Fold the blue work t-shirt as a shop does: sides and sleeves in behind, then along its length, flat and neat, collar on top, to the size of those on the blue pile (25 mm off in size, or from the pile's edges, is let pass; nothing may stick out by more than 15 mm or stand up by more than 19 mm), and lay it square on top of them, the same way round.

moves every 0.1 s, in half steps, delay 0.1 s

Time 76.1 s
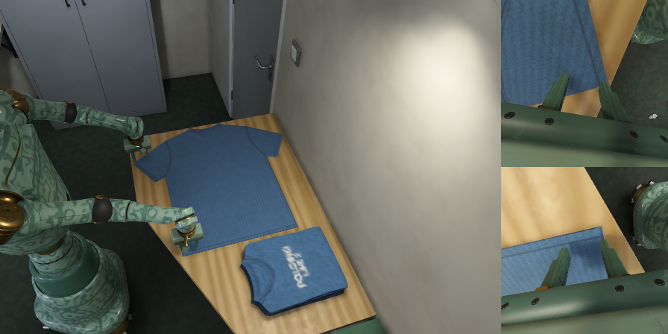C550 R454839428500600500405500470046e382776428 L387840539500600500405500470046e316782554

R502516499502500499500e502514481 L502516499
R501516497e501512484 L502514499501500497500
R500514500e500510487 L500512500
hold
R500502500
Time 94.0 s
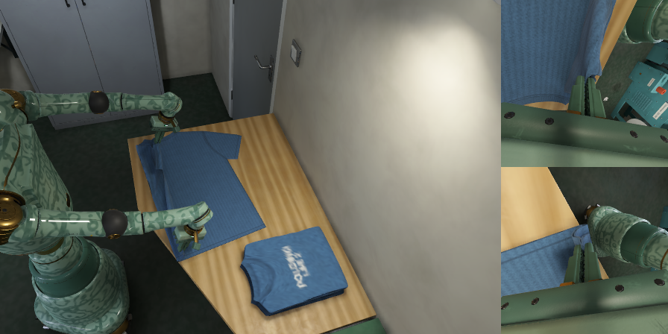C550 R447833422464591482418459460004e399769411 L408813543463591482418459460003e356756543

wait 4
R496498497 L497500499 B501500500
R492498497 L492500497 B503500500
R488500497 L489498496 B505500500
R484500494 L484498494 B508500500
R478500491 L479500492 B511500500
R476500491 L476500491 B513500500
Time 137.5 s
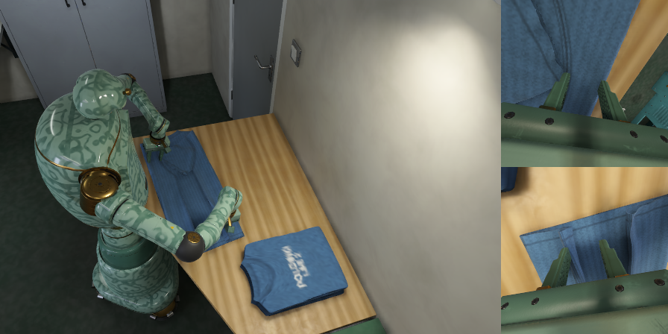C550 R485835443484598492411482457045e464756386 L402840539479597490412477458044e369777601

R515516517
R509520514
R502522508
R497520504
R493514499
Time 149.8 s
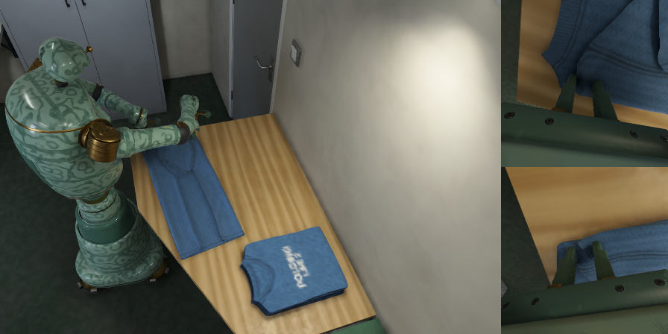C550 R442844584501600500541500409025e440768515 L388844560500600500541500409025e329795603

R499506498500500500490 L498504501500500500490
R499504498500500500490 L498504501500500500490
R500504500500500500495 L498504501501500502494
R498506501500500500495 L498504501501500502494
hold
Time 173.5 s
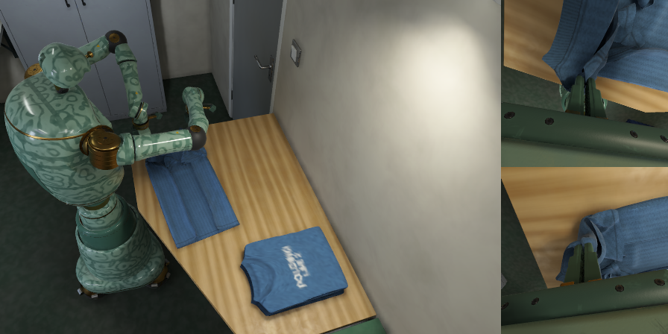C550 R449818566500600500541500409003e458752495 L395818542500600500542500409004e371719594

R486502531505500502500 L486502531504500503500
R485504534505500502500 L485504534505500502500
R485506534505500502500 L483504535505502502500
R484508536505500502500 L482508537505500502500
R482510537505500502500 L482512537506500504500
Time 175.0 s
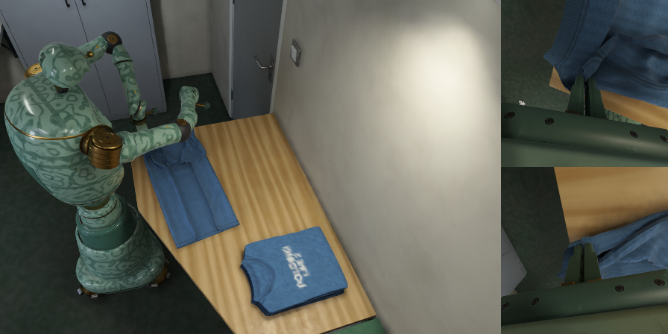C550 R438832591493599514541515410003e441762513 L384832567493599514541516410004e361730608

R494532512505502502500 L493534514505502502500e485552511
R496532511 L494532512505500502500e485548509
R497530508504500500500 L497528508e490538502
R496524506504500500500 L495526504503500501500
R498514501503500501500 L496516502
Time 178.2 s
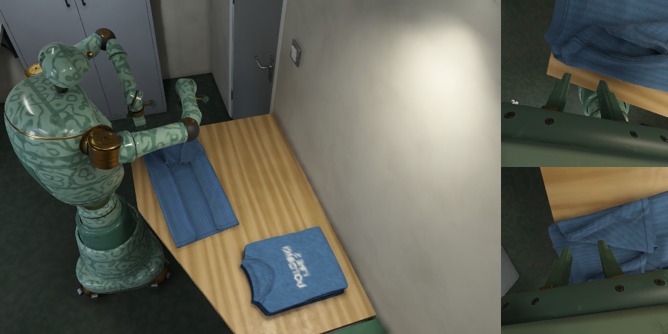C550 R440815579498600506541506409040e450753505 L386817561497600505540506409040e353729613

R515484433493500499500 L518486454494500496500
R515490438493500499500 L517490457494500496500
R512494446493500499500 L513494463495500498500
R507496468 L508498479
L501498493
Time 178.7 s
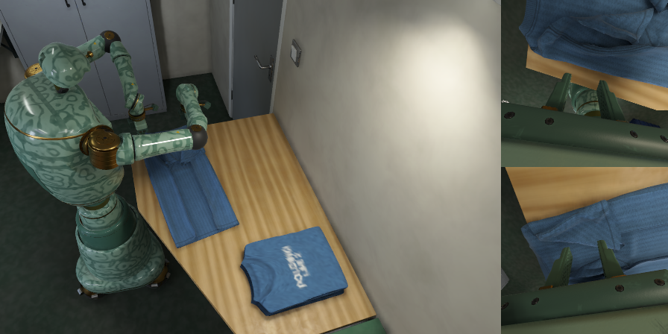C550 R444811563501600501541501409040e459750493 L391814550500600501541501409040e360728608

hold
R498500501
hold
hold
R500500500500500500490 L484500514500496500500
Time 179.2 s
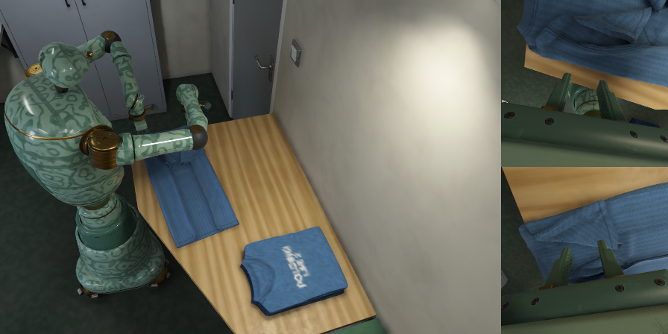C550 R444811563500600500541500409040e459749492 L391814550500600500541500409040e360728608

R496500497 L469502528500490500500
R481498492 L456502538500486500500
R464498484500498500500 L451504545500484500500
R452502478500496500500 L446504550500482500500e434504542
R446504475500496500500 L441504552500482500500
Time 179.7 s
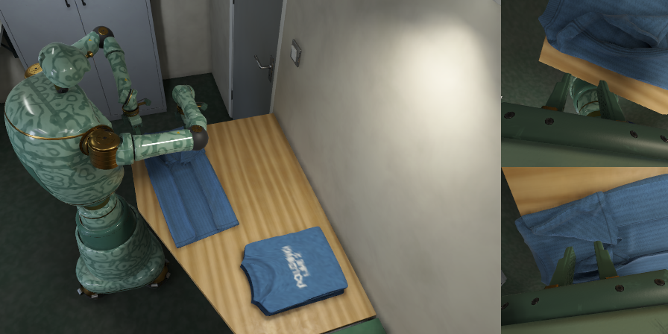C550 R439812560500600500542500409030e460749491 L381815559500600500551500414040e351727615

R443508474498496501500 L439504553500482500500
R442512472498496501500 L439504553500482500500
R443520474500494500500 L444504551501482502500
R446524475500494500500 L449504546501484502500
R451532477498496501500 L454504539501486502500
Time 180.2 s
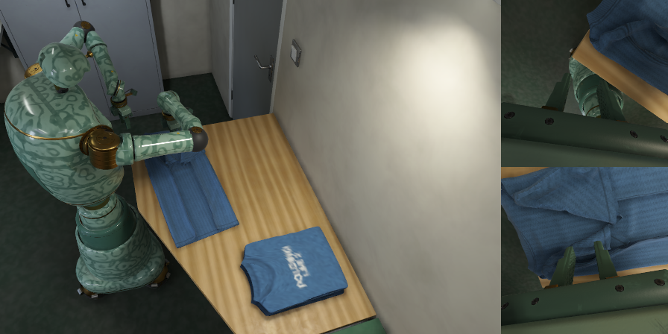C550 R424815553501600500546500411030e460751491 L365816573500600499565499424040e328728625

R457538478498496501500 L463502533500488500500e432512510
R463542482500494500500 L480500518e458514504
R468546484501494502500 L494500505e487506502
R476550487501496502500 Le504500498
R481552489500496500500
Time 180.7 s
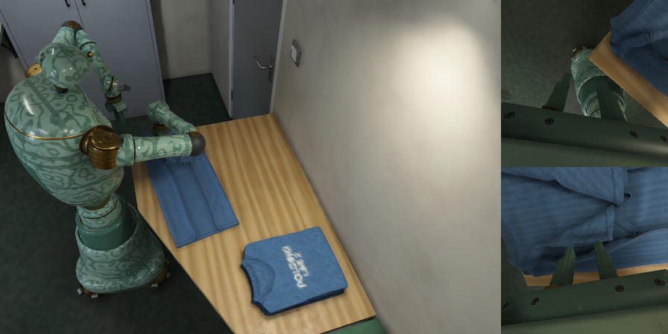C550 R414827548500600500550500413030e457758492 L359817579501600499569499428040e314730627

R486550493500496500500
R490552494500496500500
R496548495500496500500
R499540498
R504522505
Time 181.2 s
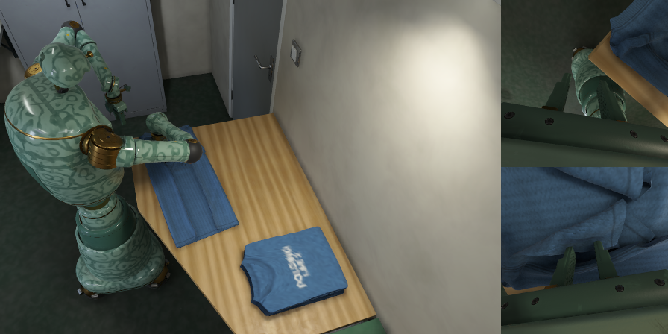C550 R411841547500600499553500415030e454767491 L359817579500600499569499428040e314730627

R508506507
R514500511
R517500512
R520498515
R521498517
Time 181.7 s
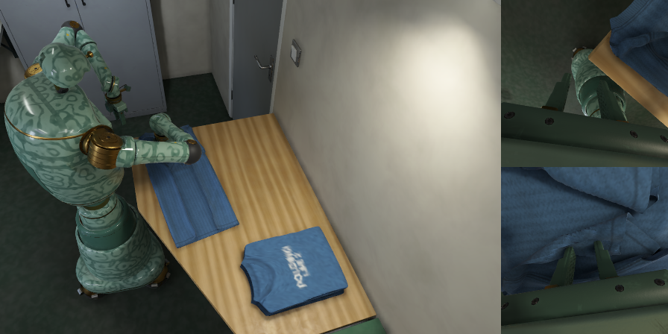C550 R414843550500600499553500415030e453769491 L359817579500600499569499428040e314730627

R521500517
R521500517
R524500518
R524500518
R522500518
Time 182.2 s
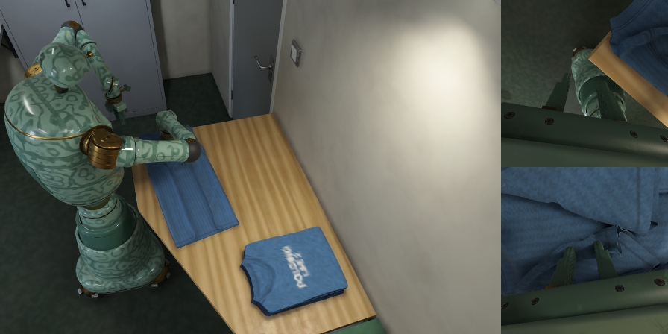C550 R420842554500600499553500415030e453768492 L359817579500600499569499428040e314730627

R522500518
R521500517
R520498515
R519498513
R518500514
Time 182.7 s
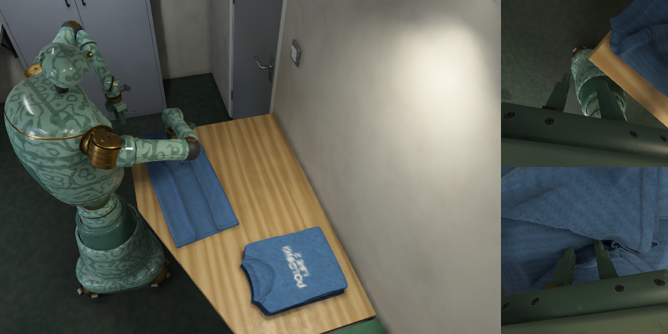C550 R426842559500600499553500415030e452768494 L359817579500600499569499428040e314730627

R515500513
R513500509
hold
hold
hold
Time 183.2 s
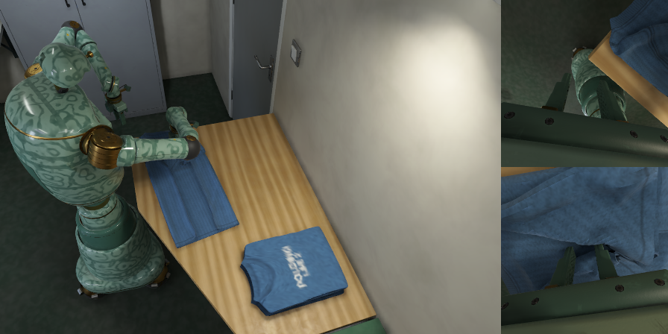C550 R430843561500600500553500415030e451767495 L359817579500600499569499428040e314730627

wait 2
R500488500500502500510
R499476498500504500500
R498470496502506499500
R497468495502508499500
R500470491500508500500
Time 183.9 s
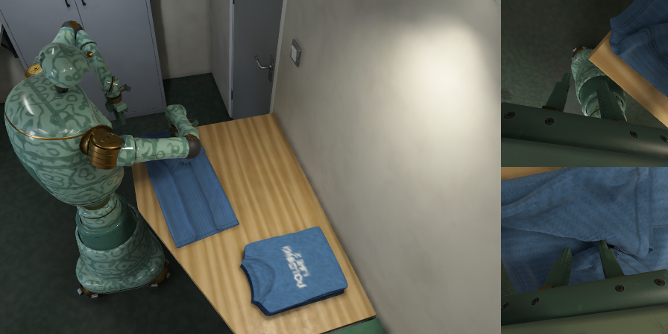C550 R429839561500600500550500414040e453765495 L359817579500600499569499428040e314730627

R500474487500508500500
R502482481500508500500
R501488479500508500500
R502492481500506500500
R503496483500506500500
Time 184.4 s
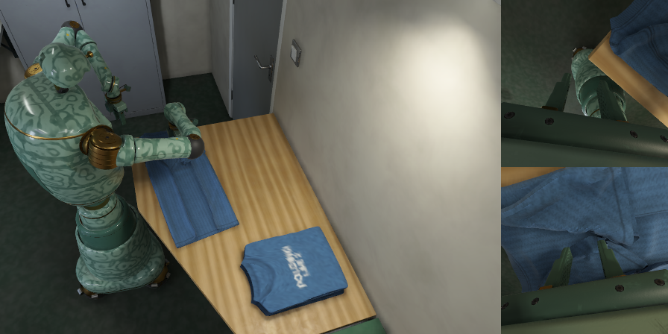C550 R430833557500600501543501410040e456761491 L359817579500600499569499428040e314730627

R501498488
hold
hold
hold
R499504498498500501489
R497510495
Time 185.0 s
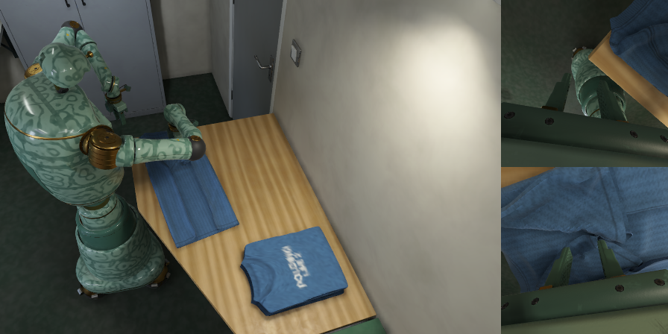C550 R430832555500600501541501409040e457761489 L359817579500600499569499428040e314730627

R497518493
R497522493
R495526494
R496528495
R498528496
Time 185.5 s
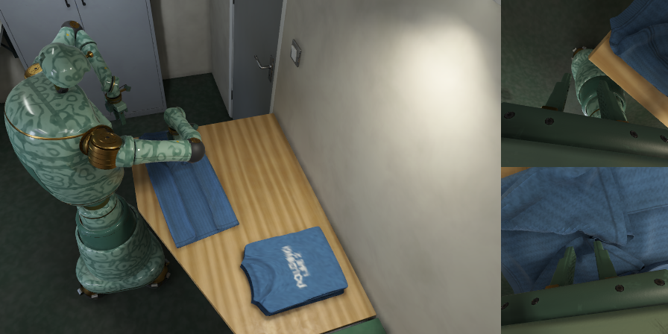C550 R429837553500600500541500409029e456764489 L359817579500600499569499428040e314730627

R499524498
R499514498500500500500
hold
hold
R500500500500500500493
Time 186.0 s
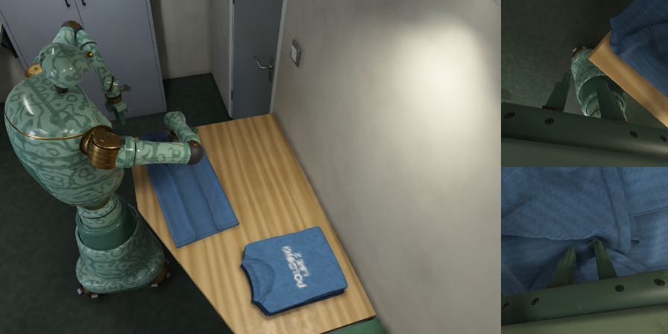C550 R429842553500600500541500409029e455767489 L359817579500600499569499428040e314730627

hold
hold
hold
R499498498500500500493
hold
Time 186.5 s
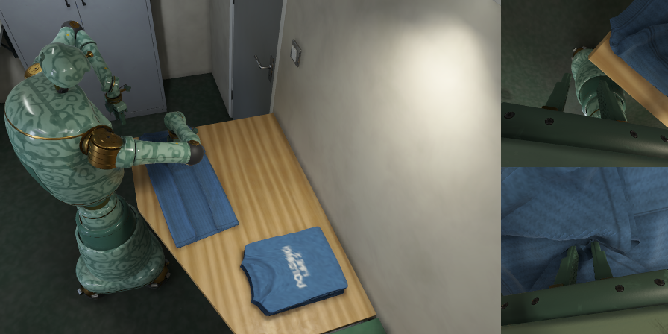C550 R429842553500600500541500409022e455767489 L359817579500600499569499428040e314730627

hold
R500500500500500500493
R500500500500500500493
R500500500500500500495
hold
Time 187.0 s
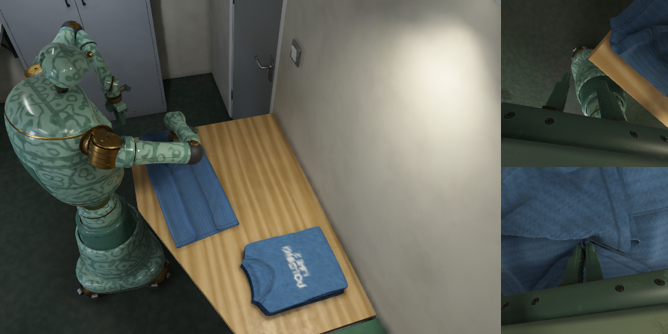C550 R429842553500600500541500409006e455767489 L359817579500600499569499428040e314730627

hold
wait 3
R499494503
R500490504500498500500
R502488508
R502486510500498500500
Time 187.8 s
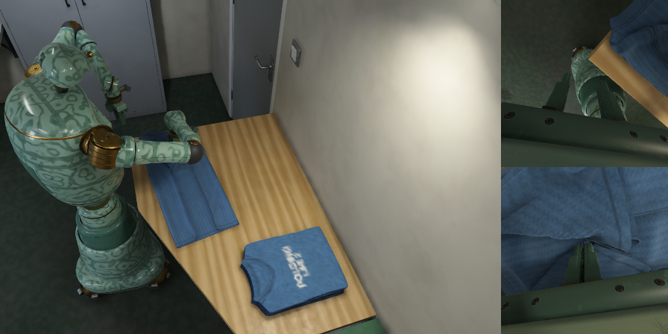C550 R429841554500600500542500409003e455766489 L359817579500600499569499428040e314730627

R503484512500496500500
R502486513
R502488514500498500500
R503490516502496499500
R502492519
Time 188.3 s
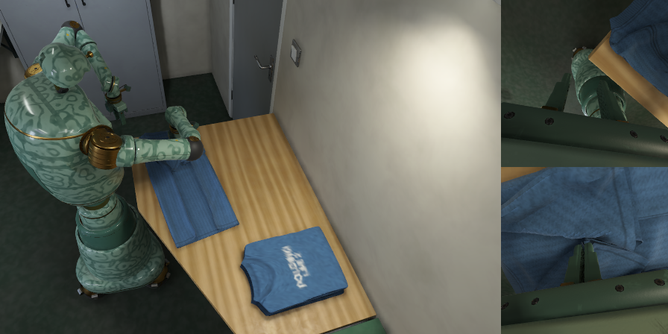C550 R430838557500600499544500410003e455764492 L359817579500600499569499428040e314730627

R502494519500496500500
R502498519
R503500521500498500500
R502500519502496499500
R502500519
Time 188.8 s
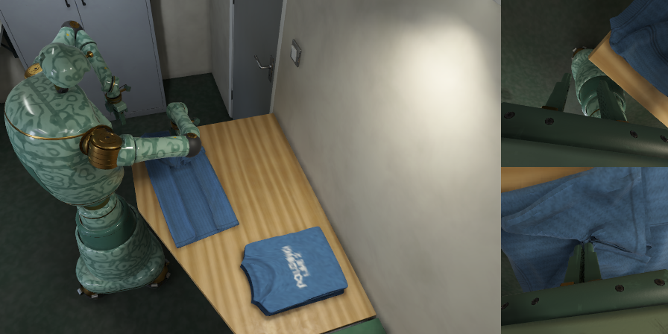C550 R431837563500600499547500412003e453764496 L359817579500600499569499428040e315730627

R501502517
R500504513500498500500
R501502506
R499500503
hold
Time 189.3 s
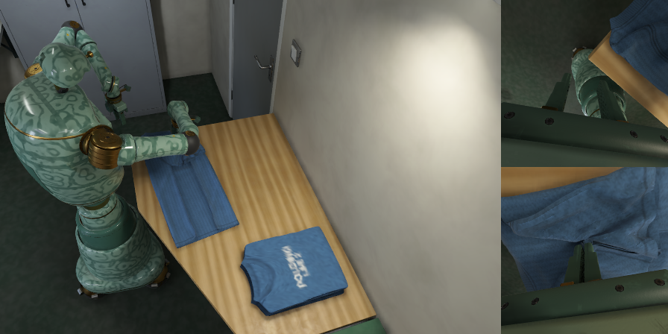C550 R431838566500600500548500412003e451765499 L359817579500600499569499428040e315730627

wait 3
R499502498
R499508498
R498512496
R498512496
R498512496
R498510496500500500511
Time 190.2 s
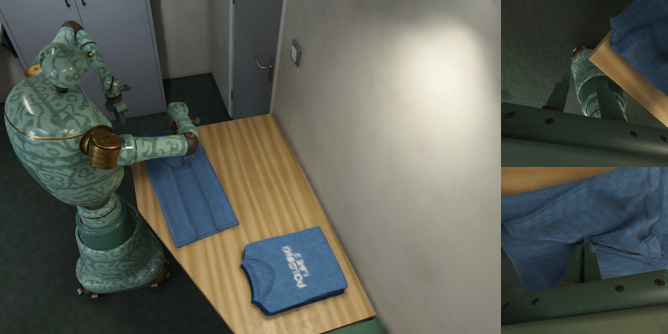C550 R431840566500600500548500412003e450766499 L359817579500600499569499428040e314730627

hold
hold
hold
R500498500500500500512
hold
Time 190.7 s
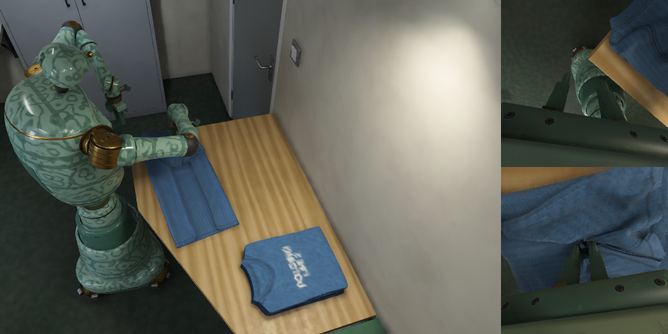C550 R431841566500600500548500413026e450767498 L359817579500600499569499428040e314730627

R500500500500500500510
R500498500
R497494499
R500480500
R502468499
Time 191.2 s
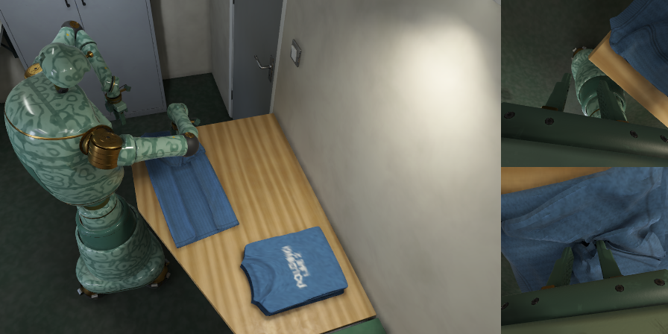C550 R431841566500600500548500412036e450766499 L359817579500600499569499428040e314730627

R505460497
R507458497500500500504
R513456494
R516458492
R522462490
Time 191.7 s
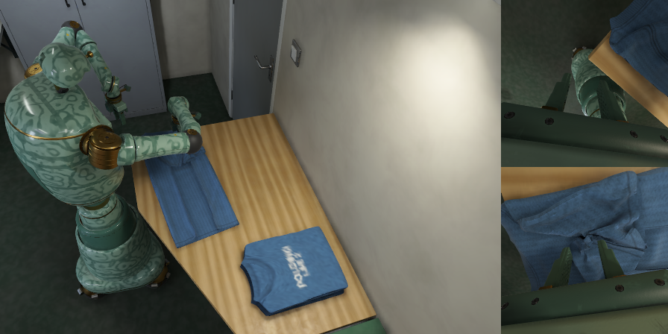C550 R433829565500600500548500413040e454760497 L359817579500600499569499428040e314730627

R526466490500500500503
R531474490
R532480489
R530486488
R525490488
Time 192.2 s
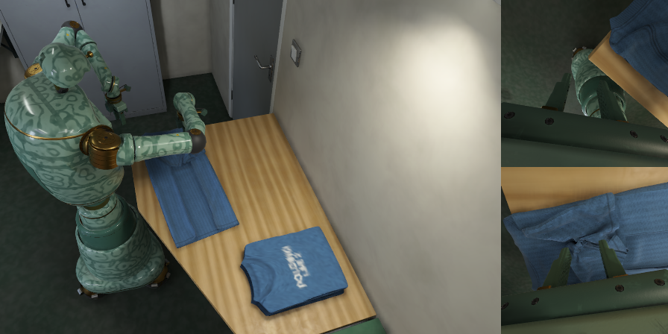C550 R441822562500600500548500413043e458755493 L359817579500600499569499428040e314730627

R514494493
hold
R500500500
hold
R497500499
R482502495504500503500
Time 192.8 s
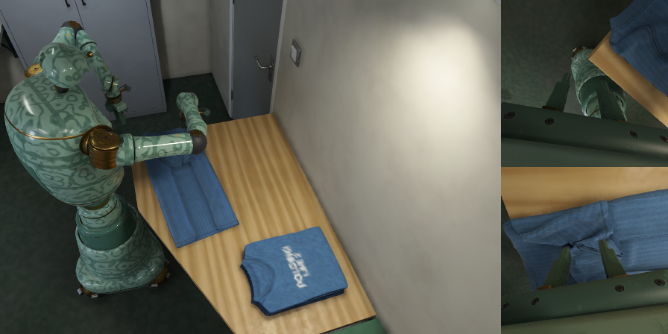C550 R443821561500600500548500413043e459755491 L359817579500600499569499428040e314730627

R464506490509502505500
R454512486512504506500
R448516485512504506500
R450522488514504507500
R454528491515504508500
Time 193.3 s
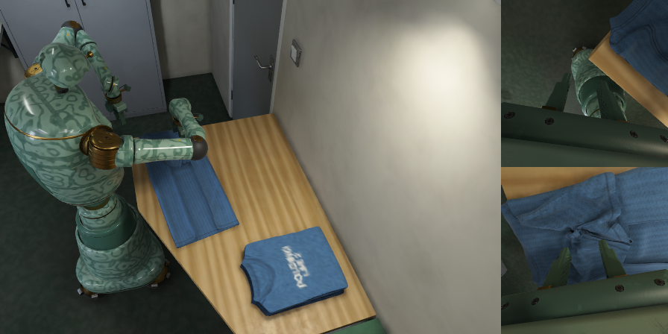C550 R433825558496600509546510412043e460758487 L359817579500600499569499428040e314730627

R462534494515504508500
R467538496515506508500
R475540499514506507500
R483540501514504507500
R489538505512502506500
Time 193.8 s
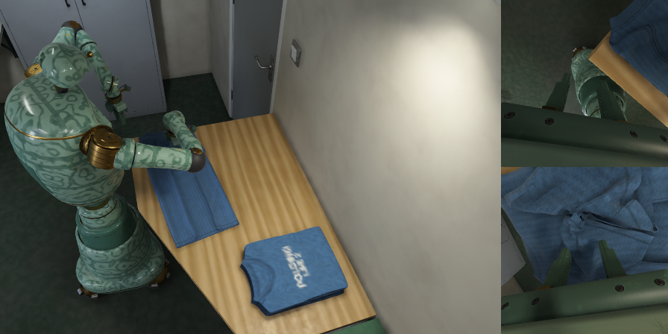C550 R424835557490597523541525412043e458767480 L359817579500600499569499428040e314730627

R494534507509502505500
R498520510505502502500
R500506513
R500500518
R499498522
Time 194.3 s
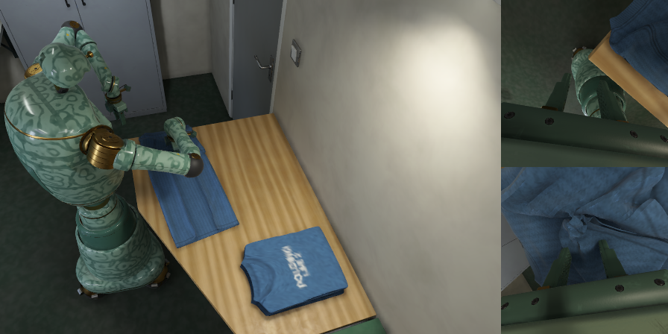C550 R423841560488595528539531413043e455773478 L359817579500600499569499428040e314730627

R501498526
R501500526
R502500528
R500498529
R501498530
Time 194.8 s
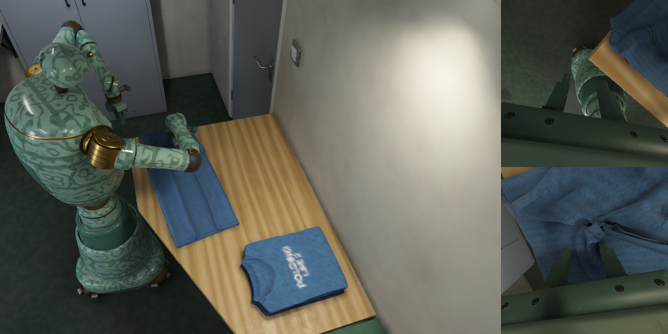C550 R423841567488595528539530413043e453773484 L359817579500600499569499428040e315730627

R501500530
R500500529
R499500527
R499498525
R502498523
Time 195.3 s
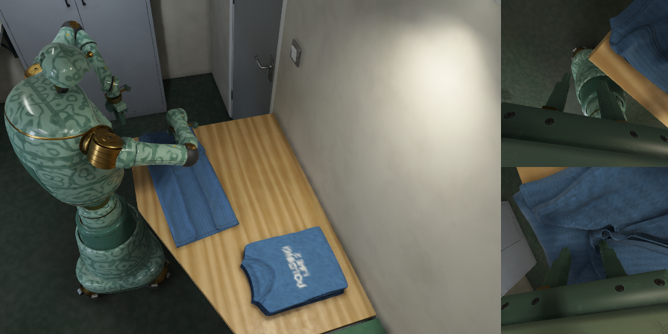C550 R424841575488595528539530413043e450773491 L359817579500600499569499428040e315730627

R500500520
R501498517
R505484511497498499500
R511470504495498498500
R516462497493498494500
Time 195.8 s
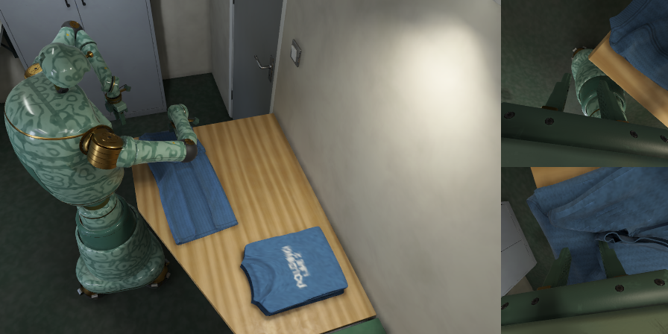C550 R425839580488596526540529413043e448772496 L359817579500600499569499428040e315730627

R521460492490498494500
R528460489488496494500
R537462485487496495500
R544468477486496493500
R551474472486496493500
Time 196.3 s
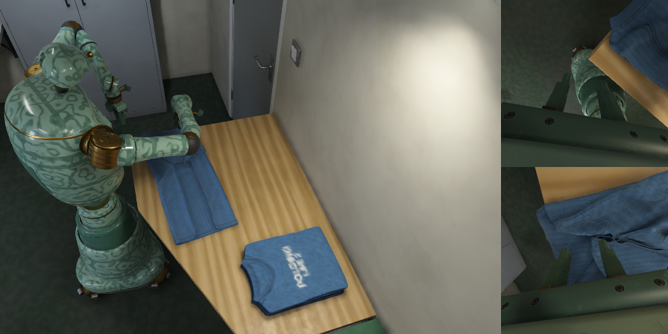C550 R432828577492598517543518412043e451764498 L359817579500600499569499428040e314730627

R556482465488496493500
R560490458488496494500
R561498456488496494500
R561502456488496494500
R555504461489496496500
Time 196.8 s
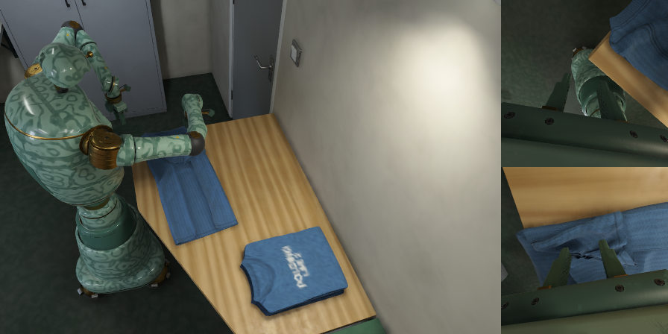C550 R448826567498600505547506412043e456759493 L359817579500600499569499428040e314730627

R547506464491498495500
R527504478
hold
R500500500
hold
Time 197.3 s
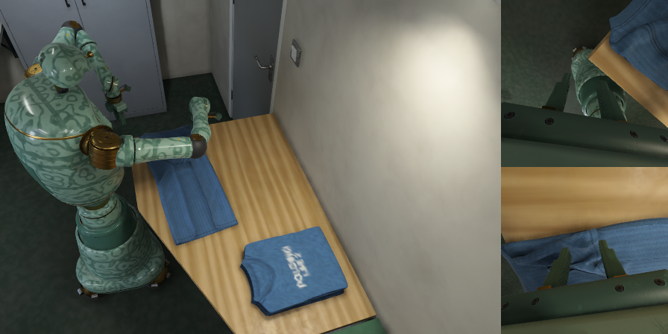C550 R456827561500600500549500413043e458758489 L359817579500600499569499428040e314730627

L502500499500500500496
L519502493
L539506488501500502494
L552512484
L559516483502500499493
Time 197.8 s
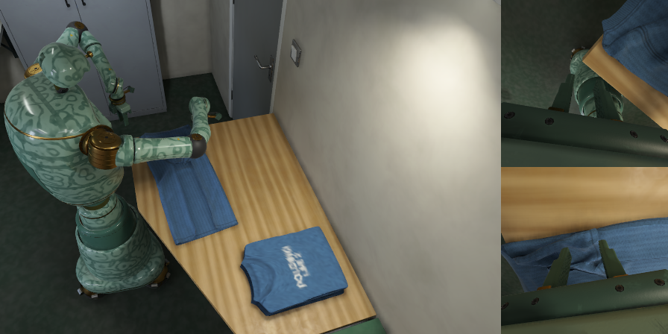C550 R456827561500600500549500413043e458758489 L365818577499600500569500428030e320730627

L560522483
L559528483499500498493
L552534484
L547538487500500500493
L541544489502500499500
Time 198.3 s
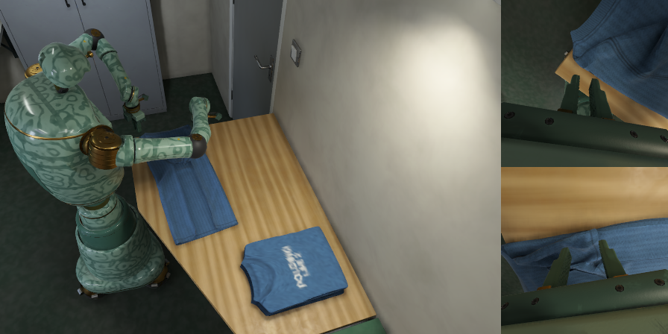C550 R456827561500600500549500413043e458758489 L380825573499600500570500428009e337735622

L534548493
L524550495
L516548497499500498491
L510544498
L505536497502500499500
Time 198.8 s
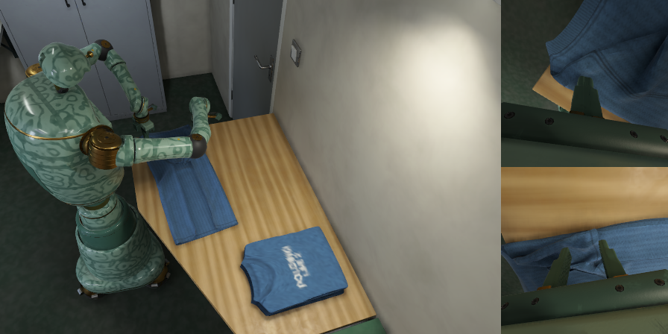C550 R456827561500600500549500413043e458758489 L388839571499600500570500428000e346745618

L502520499
L500506500
hold
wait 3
L498500501
hold
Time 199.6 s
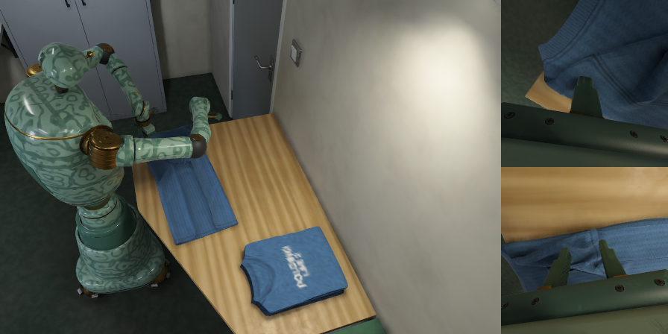C550 R456827561500600500549500413043e458758489 L388842571500600501570501428000e347749616

L500502500
hold
L499502498
hold
L498502501
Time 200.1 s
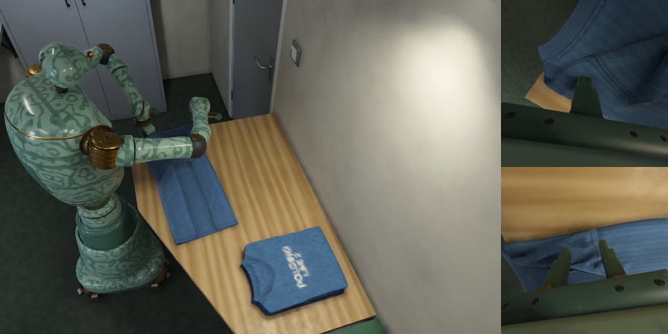C550 R456827561500600500549500413043e458758489 L388843571500600501570501428000e347749616

L497502504
L493502508
L492500511
L492500511
L491502509
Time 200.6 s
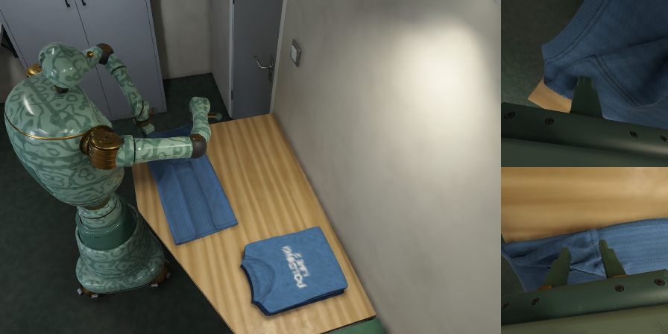C550 R456827561500600500549500413043e458758489 L387843573500600501570501428000e345750617

L491502509
L491502509
L492500511
L492500511
L492502511
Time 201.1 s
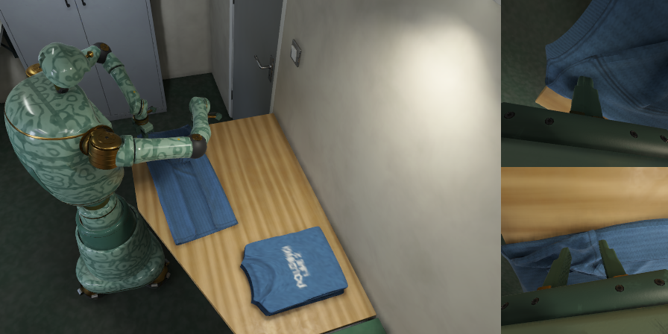C550 R456827561500600500549500413043e458758489 L385844575500600501570501428000e342749618

hold
hold
L498500501
hold
R499498498500500500497
R487498491
